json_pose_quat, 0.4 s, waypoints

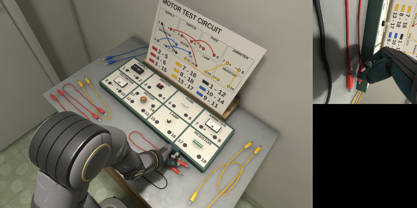R 457 -27 21, 28 -67 -69, 92 39 0, 0, tips 12 29 104, 14 47 105, 5 37 59. Base. Camera 220 -93 744, 42 33 -84, 67 -74 4
{"arm": {"position": [0.457, -0.027, 0.021], "rotation": [0.330, 0.508, 0.766, -0.216], "gripper": 0.000, "thumb": [0.012, 0.029, 0.104], "index": [0.014, 0.047, 0.105], "middle": [0.005, 0.037, 0.059]}, "base": [0.000, 0.000, 0.000]}

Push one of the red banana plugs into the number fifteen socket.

{"arm": {"position": [0.468, 0.002, 0.074], "rotation": [0.208, 0.626, 0.735, -0.156], "thumb": [0.015, 0.048, 0.097], "index": [0.017, 0.029, 0.098], "middle": [0.005, 0.037, 0.056]}}
